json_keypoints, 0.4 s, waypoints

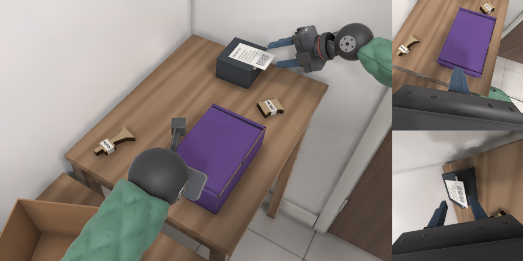R 736 -501 109, 81 26 -53, -50 -17 -85, 51. L 593 -42 135, 33 -49 -81, -90 -41 -12, 0. Base. Camera 264 224 764, 48 -44 -76, -66 -75 1
{"right": {"points": [638.5, -532.4, 172.2, 753.2, -495.2, 138.8, 717.8, -507.1, 78.9]}, "left": {"points": [553.4, 17.0, 231.3, 584.0, -46.1, 133.4, 602.1, -37.9, 135.8]}, "base": [0.0, 0.0, 0.000]}

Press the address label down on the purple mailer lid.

{"right": {"points": [662.0, -525.0, 157.3, 766.7, -491.8, 106.7, 751.3, -496.8, 80.8]}, "left": {"points": [554.5, 17.2, 230.7, 585.1, -46.0, 132.8, 603.2, -37.8, 135.2]}, "base": [0.0, 0.0, -0.001]}
